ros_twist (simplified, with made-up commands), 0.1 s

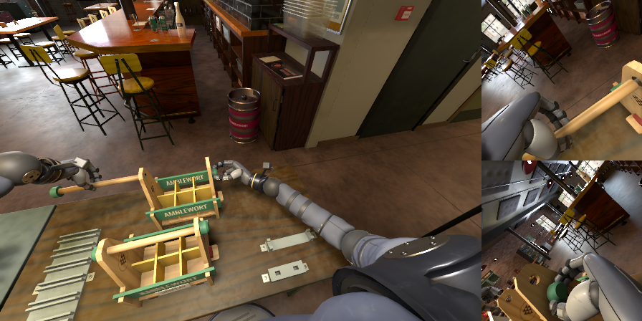R 578 -106 193, 13 99 0, 99 -13 0, 27, tips 15 25 124, 24 67 125, 6 67 125, -10 43 56, -22 42 51. L 632 289 246, 1 1 -100, -99 14 0, 13, tips 15 -33 124, 24 -61 125, 6 -60 125, -10 -43 56, -22 -42 51. Base. Camera 125 -29 721, 65 -26 -72, -37 -93 0

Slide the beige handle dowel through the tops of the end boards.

right_twist: {linear: {x: 0.000, y: 0.000, z: 0.000}, angular: {x: 0.00, y: 0.00, z: 0.00}}
right_gripper: {position: 0.012}
right_thumb: {thumb_x: 0.000, thumb_y: 0.000, thumb_z: 0.000}
right_index: {index_x: 0.000, index_y: 0.000, index_z: 0.000}
right_middle: {middle_x: 0.000, middle_y: 0.000, middle_z: 0.000}
right_ring: {ring_x: 0.000, ring_y: 0.000, ring_z: 0.000}
right_little: {little_x: 0.000, little_y: 0.000, little_z: 0.000}
left_twist: {linear: {x: -0.003, y: -0.032, z: -0.001}, angular: {x: 0.00, y: 0.00, z: 0.00}}
left_gripper: {position: 0.000}
left_thumb: {thumb_x: 0.000, thumb_y: 0.000, thumb_z: 0.000}
left_index: {index_x: 0.000, index_y: 0.000, index_z: 0.000}
left_middle: {middle_x: 0.000, middle_y: 0.000, middle_z: 0.000}
left_ring: {ring_x: 0.000, ring_y: 0.000, ring_z: 0.000}
left_little: {little_x: 0.000, little_y: 0.000, little_z: 0.000}
cmd_vel: {linear: {x: 0.000, y: 0.000}, angular: {z: 0.00}}
